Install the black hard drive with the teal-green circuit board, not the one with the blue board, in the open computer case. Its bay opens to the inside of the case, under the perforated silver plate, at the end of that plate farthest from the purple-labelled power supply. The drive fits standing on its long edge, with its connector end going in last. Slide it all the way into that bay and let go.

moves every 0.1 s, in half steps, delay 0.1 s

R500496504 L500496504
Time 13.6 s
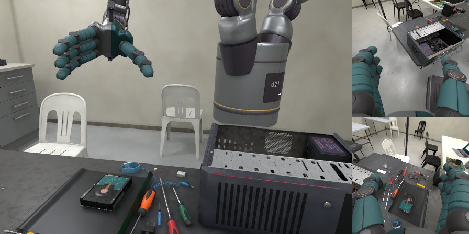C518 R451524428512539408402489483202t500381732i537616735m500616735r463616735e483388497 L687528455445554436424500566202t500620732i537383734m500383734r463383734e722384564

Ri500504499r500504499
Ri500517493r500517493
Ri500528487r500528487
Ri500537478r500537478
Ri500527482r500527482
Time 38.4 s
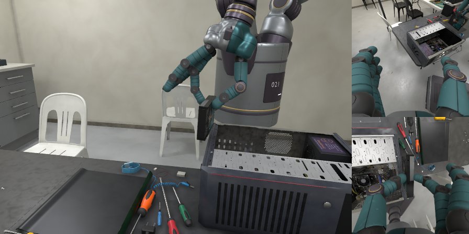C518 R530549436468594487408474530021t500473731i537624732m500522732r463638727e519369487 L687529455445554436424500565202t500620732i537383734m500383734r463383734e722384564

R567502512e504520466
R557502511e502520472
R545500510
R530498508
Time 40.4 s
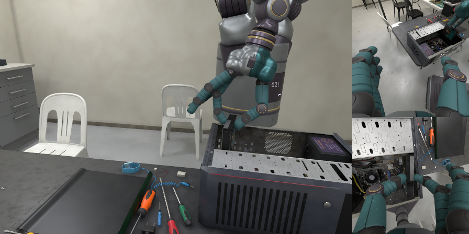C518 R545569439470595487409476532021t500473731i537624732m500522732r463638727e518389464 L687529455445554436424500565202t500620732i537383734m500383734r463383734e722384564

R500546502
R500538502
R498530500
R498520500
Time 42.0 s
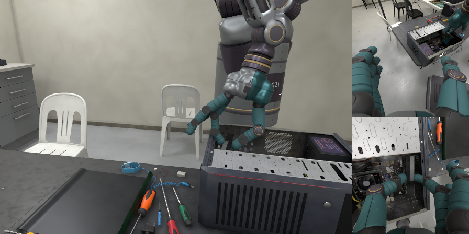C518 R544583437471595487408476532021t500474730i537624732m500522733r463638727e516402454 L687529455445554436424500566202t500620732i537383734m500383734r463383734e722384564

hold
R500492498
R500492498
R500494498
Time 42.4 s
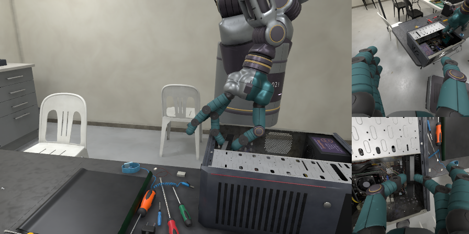C518 R544583436470595487409476532021t500474730i537624732m500523733r463638727e516403454 L687529455445554436424500566202t500620732i537383734m500383734r463383734e722384564

R500494498
R500494498
R500494498
R500494498
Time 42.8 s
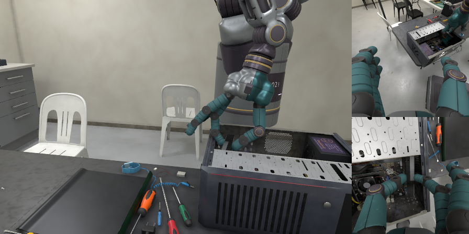C518 R543583435470595487409476532021t500474730i537624732m500523733r463638727e516403454 L687529455445554436424500566202t500620732i537383734m500383734r463383734e722384564

R500492498e498508498
R500492496
R498494496
R498494496
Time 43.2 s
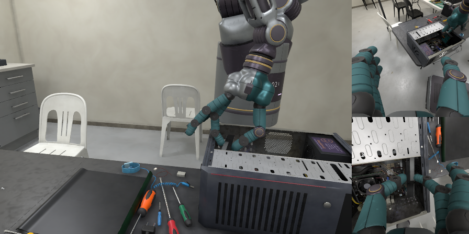C518 R543583434470595487409476532021t500474730i537624732m500523733r463638727e515403454 L687529455445554436424500566202t500620732i537383734m500383734r463383734e722384564

R498494496
R498492494
R498492496
R500492498
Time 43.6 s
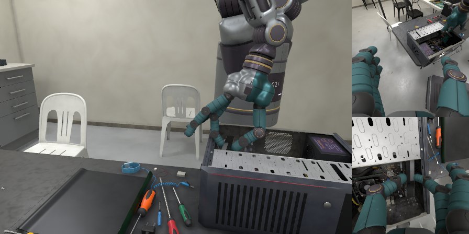C518 R543583432470595487409476532021t500474730i537624732m500523733r463638727e515403454 L687529455445554436424500566202t500620732i537383734m500383734r463383734e722384564

R500494500
hold
R500494502
hold
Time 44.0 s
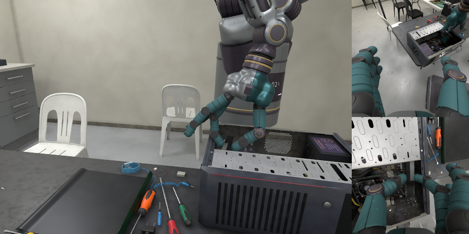C518 R542583432470595487409476532021t500474730i537624732m500523733r463638727e515403454 L687529455445554436424500566202t500620732i537383734m500383734r463383734e722384564

hold
hold
R500494500
hold
R500492498
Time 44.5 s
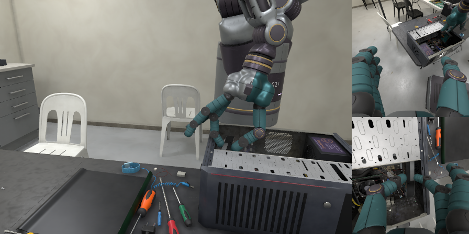C518 R542583432470595487409476532021t500474730i537624732m500523733r463638727e515403454 L687529455445554436424500566202t500620732i537383734m500383734r463383734e722384564

hold
R500492498
hold
R500494500
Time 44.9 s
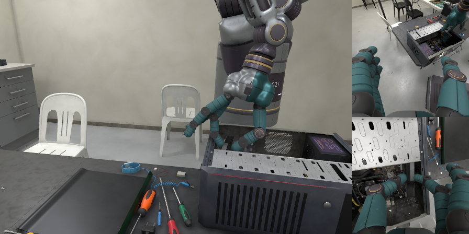C518 R542583431470595487409476532021t500474730i537624732m500523733r463638727e515402454 L687529455445554436424500566202t500620732i537383734m500383734r463383734e722384564

R500494500
R500494500
R500494500
hold
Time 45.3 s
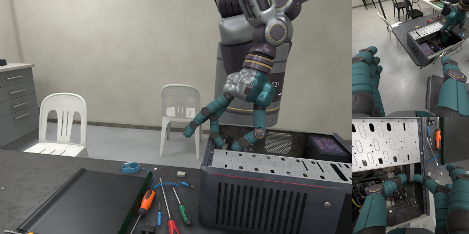C518 R542583430470595487409476532021t500474730i537624732m500523733r463638727e515402454 L687529455445554436424500566202t500620732i537383734m500383734r463383734e722384564

R500494500
hold
R500494500
R500494500498498502500
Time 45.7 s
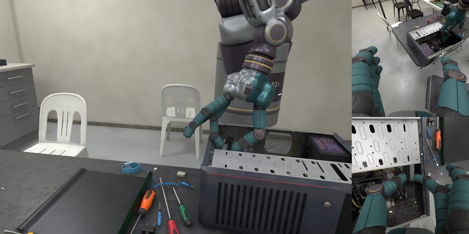C518 R542583430470595487409476532021t500474730i537624732m500523733r463638727e515402454 L687529455445554436424500566202t500620732i537383734m500383734r463383734e722384564

R500494498
R500494498
R500492498500498500500
R498492498
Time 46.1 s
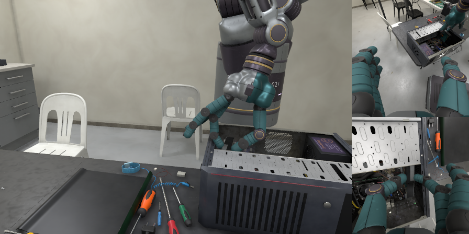C518 R542583429469594486409475532021t500474730i537624732m500523733r463638727e516403454 L687529455445554436424500566202t500620732i537383734m500383734r463383734e722384564

hold
hold
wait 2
R500494500500498500500
R500494498
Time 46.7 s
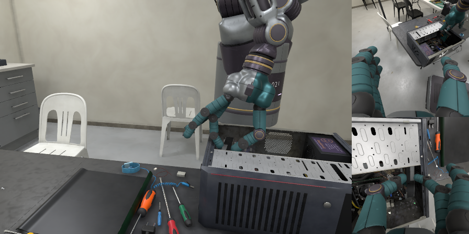C518 R541583428470594486408475531020t500474730i537624732m500523733r463638727e516402454 L687529455445554436424500566202t500620732i537383734m500383734r463383734e722384564

R498496496498498500500
R498496496498496500500
R498494496
R500494502500500500500
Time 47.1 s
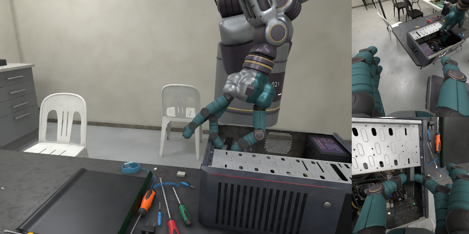C518 R541583428469594486408474529020t500474730i537624732m500523733r463638727e516402454 L687529455445554436424500566202t500620732i537383734m500383734r463383734e722384564

hold
hold
hold
hold
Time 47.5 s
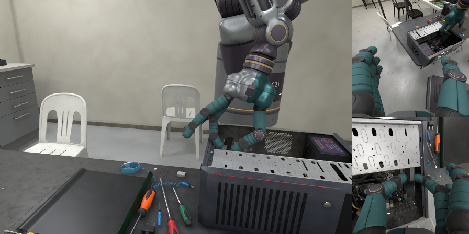C518 R541583428469594486408474530020t500474730i537624732m500523733r463638727e516402454 L687529455445554436424500566202t500620732i537383734m500383734r463383734e722384564

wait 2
R502496502500498500500
R500496500
R500496498500498502500
hold
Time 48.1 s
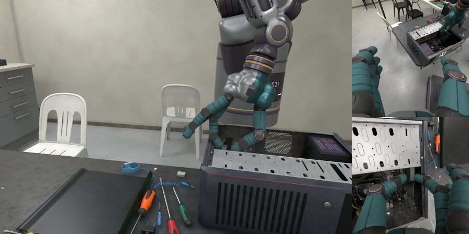C518 R541583428469594486408474529020t500474730i537624732m500523733r463638727e516403454 L687529455445554436424500566202t500620732i537383734m500383734r463383734e722384564

R500496496498498502500
R498496494498498502500
R498496494500498502500
R498494492500498502500
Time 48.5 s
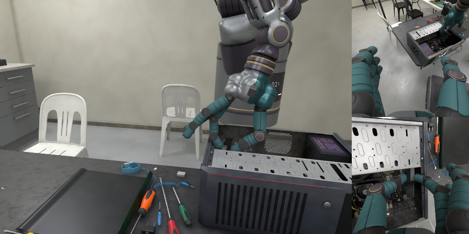C518 R541583427467593486408472528020t500474730i537624732m500523733r463638727e517404453 L687529455445554436424500566202t500620732i537383734m500383734r463383734e722384564

R498494492500496502500m500476490
R498496494498496502500
R498496496498498502500
R498496496498498502500
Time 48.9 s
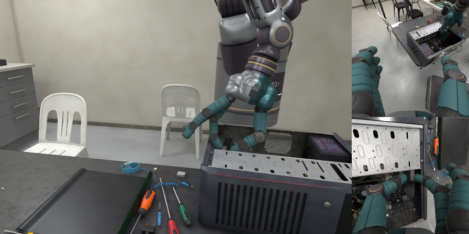C518 R540583426466593486408470527020t500474730i537624732m500523733r463638727e518404452 L687529455445554436424500566202t500620732i537383734m500383734r463383734e722384564

R500494504
R502494506500500500500
R502494504500500498500
hold
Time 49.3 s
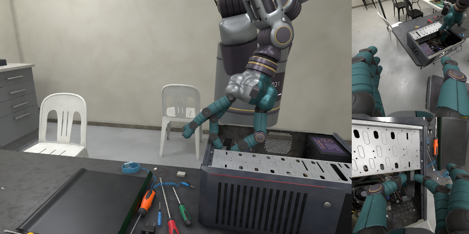C518 R540583425465592485409470527021t500474730i537624732m500523734r463638727e519404452 L687529455445554436424500566202t500620732i537383734m500383734r463383734e722384564

hold
hold
R502496504
R500496502498498502500
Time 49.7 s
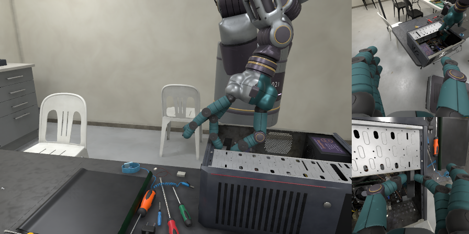C518 R540583425465593485408470527021t500475730i537624732m500523734r463638727e518404452 L687529455445554436424500566202t500620732i537383734m500383734r463383734e722384564

hold
R500496500
R500496498
R500496496498498502500
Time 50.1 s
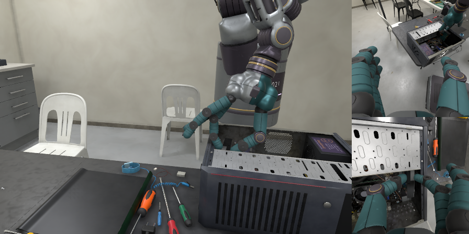C518 R540583425465592485409469526020t500475730i537624732m500523734r463638727e519404452 L687529455445554436424500566202t500620732i537383734m500383734r463383734e722384564

hold
R498496496498498502500
R498494494
hold
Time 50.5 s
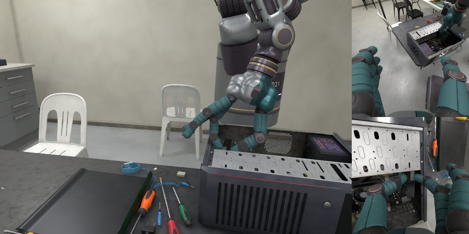C518 R540583425463592484409468526020t500475730i537624732m500523734r463638727e519405451 L687529455445554436424500566202t500620732i537383734m500383734r463383734e722384564

R498494496498498502500
hold
R500496498
hold
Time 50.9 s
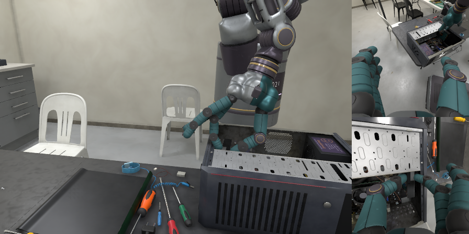C518 R540583424463591483409467526021t500475730i537624732m500523734r463639727e520405450 L687529455445554436424500566202t500620732i537383734m500383734r463383734e722384564

Rt500516494
hold
R498494498498498500500
R498494496496498500500
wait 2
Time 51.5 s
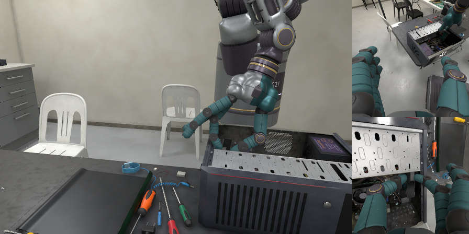C518 R540583424463591482409467526020t500475730i537624732m500523734r463639727e520405450 L687529455445554436424500566202t500620732i537383734m500383734r463383734e722384564

R500496498
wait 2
Rt500512496i500499500m500481492r500503498
Rt500509497m500485494
R498494498t500507498m500489496
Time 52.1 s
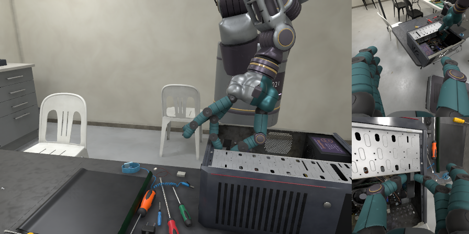C518 R540583424462591482409467526021t500474731i537623732m500523734r463638727e520405450 L687529455445554436424500566202t500620732i537383734m500383734r463383734e722384564

R498496498t500505498m500492497r500502498
Rt500502499m500497499r500501499
Rt500500499m500501500r500501499
R500496500t500499500r500504498
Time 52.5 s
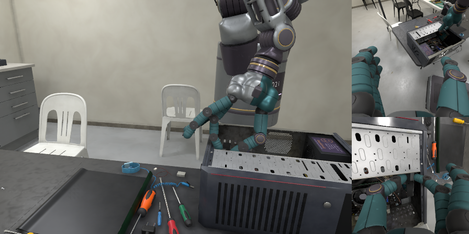C518 R540583424462591482409467526021t500474731i537623732m500523733r463634729e520405450 L687529455445554436424500566202t500620732i537383734m500383734r463383734e722384564

R502496502t500501500
R504494502t500499500m500502500
R504492504t500498500i500503499m500504500r500504498
R504488508
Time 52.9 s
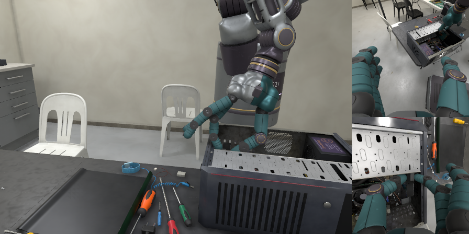C518 R540582423462591482409468525024t500473731i537623732m500525734r463638727e520405450 L687529455445554436424500566202t500620732i537383734m500383734r463383734e722384564

R507482514t500500501i500540475m500499501r500523482
R511476525t500499500i500538476m500499500r500524481
R516474539504500500500t500502500i500521487m500495499r500516487
R521482557510500497500t500502501i500509492m500498501r500512490
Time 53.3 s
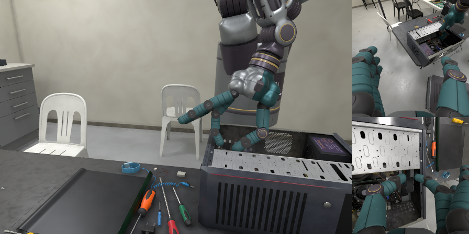C518 R542579427463591482409468525026t500471731i537659711m500526734r463655714e521402452 L687529455445554437424500566202t500620732i537383734m500383734r463383734e722384564

R526490567514500497500t500501500i500502498m500498500r500507494e502494502
R528498575516500497500t500500501i500504496m500501501r500508493
R528502573516500495500t500501500m500498500
R523512559514500495500t500504499i500501499m500494498r500498502
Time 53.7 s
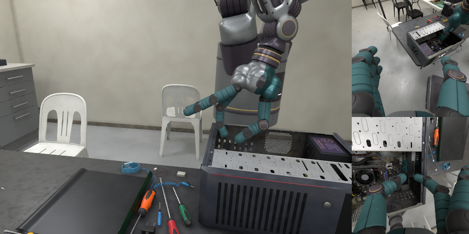C518 R548578443465593491408468522023t500473732i537659712m500524734r463662709e522400453 L687529455445554436424500566202t500620732i537383734m500383734r463383734e722384564

R516522539512502497500t500501500i500505495m500498500r500502498
R507536518i500506494m500502500r500503497
R502540502i500506494m500504501
R500532498i500504496r500504496e497542478
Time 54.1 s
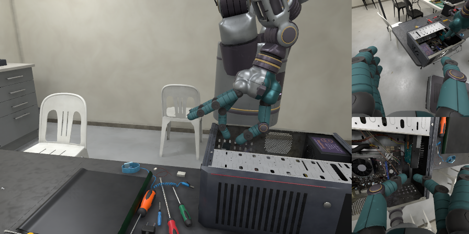C518 R550585447466594496408467521021t500474731i537658712m500523734r463661710e524407448 L687529455445554436424500565202t500620732i537383734m500383734r463383734e722384564

R500518500r500505496
R500506502i500504497
Ri500508493r500503497
hold
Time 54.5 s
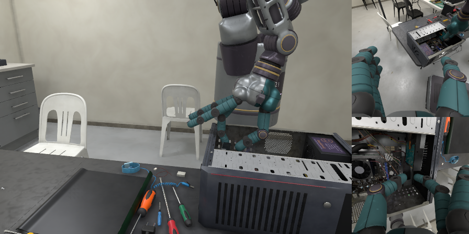C518 R550588447466594496408467521022t500474732i537657714m500524734r463664707e523410447 L687528455445554436424500566202t500620732i537383734m500383734r463383734e722384564

hold
Ri500505495
R500496498
R498496496i500505495
R498496492i500506494
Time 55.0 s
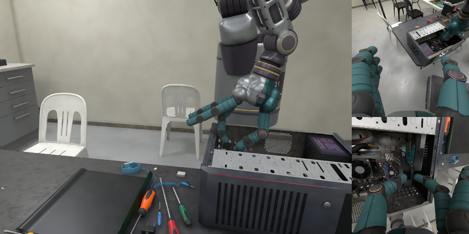C518 R550588446466594496408468521022t500474732i537660711m500524734r463665706e523410447 L687529455445554436424500566202t500620732i537383734m500383734r463383734e722384564

R498496492
R498496492i500504496
R498496492
R498496492
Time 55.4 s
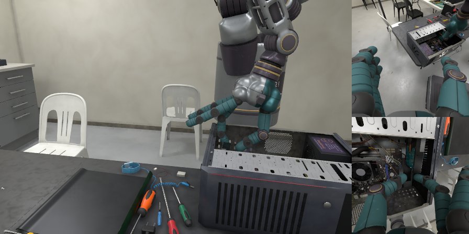C518 R550588444466594496408468521022t500474732i537659711m500524734r463665706e523409447 L687529455445554436424500566202t500620732i537383734m500383734r463383734e722384564

R497496490i500504496
R497496490i500504496
R497496490i500504496
R497496490i500504496
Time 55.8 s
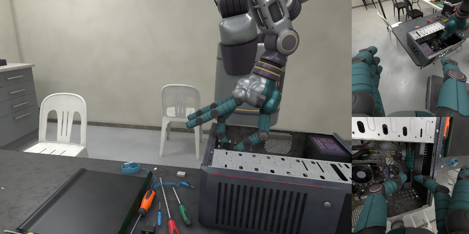C518 R549588442466594496408468521022t500474732i537657713m500524734r463665706e522409447 L687529455445554436424500566202t500620732i537383734m500383734r463383734e722384564

R495496490i500504496
R495496490i500508493
R497496490m500500501
R497496490
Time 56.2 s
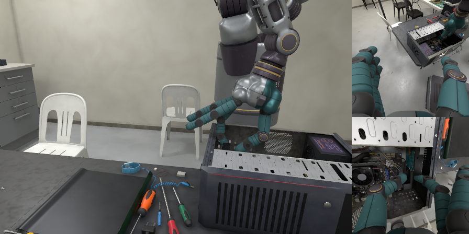C518 R548588440466594497408468521022t500474732i537658713m500524734r463665706e522409448 L687529455445554436424500566202t500620732i537383734m500383734r463383734e722384564

R497496490i500506495
R497496490m500499500
R497496490i500502498
R497496490
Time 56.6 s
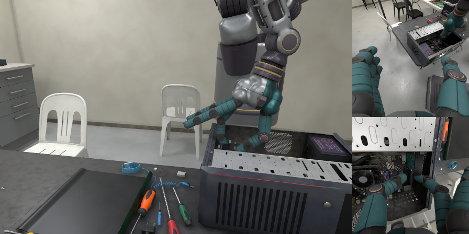C518 R548588437466594496408468521022t500474732i537664707m500524735r463665706e522408448 L687529455445554436424500566202t500620732i537383734m500383734r463383734e722384564

R495496490
R495496490
R498496492
R498496492m500499499
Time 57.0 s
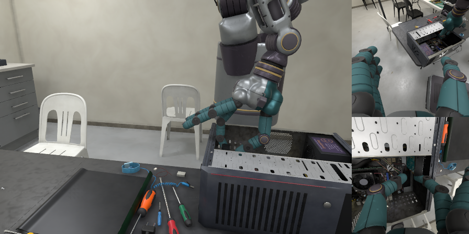C518 R547587435466594496408468521022t500474732i537664707m500524735r463665706e522408448 L687529455445554436424500566202t500620732i537383734m500383734r463383734e722384564

R498496492
R497496490
R497494490
R497494490e494508498
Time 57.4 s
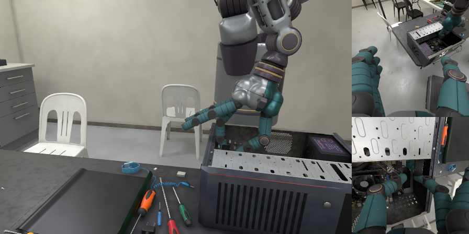C518 R547587432466594496408468521021t500474732i537664707m500523734r463665706e522408448 L687529455445554436424500566202t500620732i537383734m500383734r463383734e722384564

R498496492
R498496494
R500496492m500501500
R500496494
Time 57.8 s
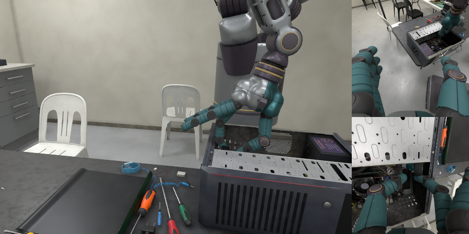C518 R546587430466594496408468521021t500474732i537664707m500523734r463665706e521409448 L687529455445554436424500566202t500620732i537383734m500383734r463383734e722384564

R500496496
R500496498
R500496498
R498496498
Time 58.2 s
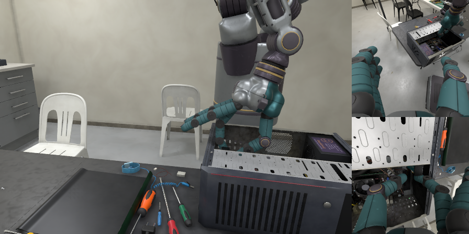C518 R546587429466594496408468521022t500474732i537664707m500524734r463665706e521409448 L687529455445554436424500566202t500620732i537383734m500383734r463383734e722384564

R498496496
Rm500500501
R500496502
hold
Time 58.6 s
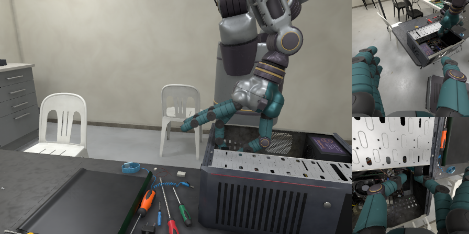C518 R546587429466594497408468521022t500474732i537664707m500524735r463665706e521409448 L687528455445554436424500566202t500620732i537383734m500383734r463383734e722384564

hold
hold
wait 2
R502494506
R503490510
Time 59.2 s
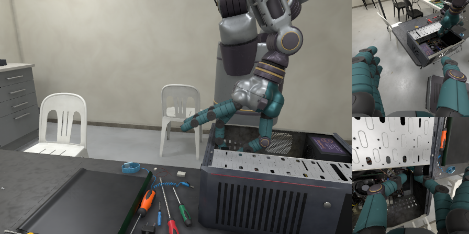C518 R546587429466594496408468521022t500474732i537664707m500524735r463665706e521408448 L687529455445554436424500566202t500620732i537383734m500383734r463383734e722384564

R505476516m500499499
R503458520
R501434520
R495418514t500497500m500503500
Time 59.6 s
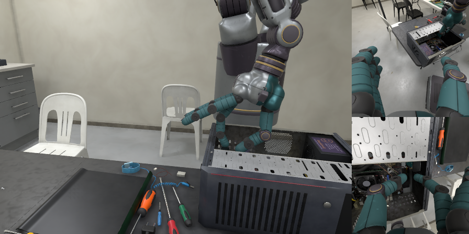C518 R546581431466594496408468521021t500474732i537664707m500523734r463665706e521404451 L687529455445554437425500566202t500620732i537383734m500383734r463383734e722384564

R485406511t500491500m500509500e493426560
R472404510t500486500m500514500e488424571
R462404508t500484500m500517500
R462412508t500488500
